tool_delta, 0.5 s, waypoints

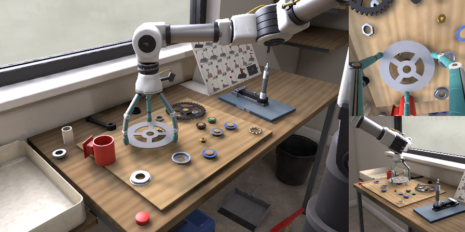R -74 484 818, -1 100 0, 11 0 -99, 154, tips 0 -83 200, 72 42 200, -73 43 200. Base. Camera 532, 0 46 89, 100 0 0

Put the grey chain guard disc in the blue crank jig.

R659417400500501490485t500514502i480488503m520488503
